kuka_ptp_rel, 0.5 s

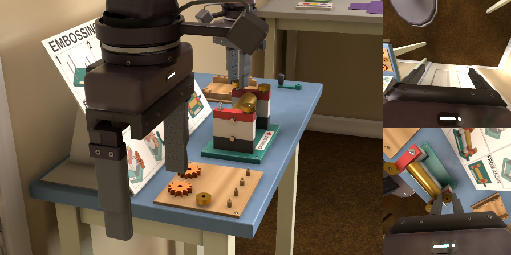R joints 106 40 -122 82 -70 15 -108, 555 -273 115, 0 0 -100, 87 -50 0, 23. L joints -19 125 12 105 -71 29 120, 433 420 243, 0 0 -100, 0 100 0, 110. Torso joints 728. Base. Camera 239 812 484, 34 -86 -39, -93 -35 -2

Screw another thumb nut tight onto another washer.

R: PTP_REL {A1 -4.48, A2 1.25, A3 7.32, A4 -1.72, A5 -4.68, A6 -3.66, A7 53.44}
R: GRIP(15.1)
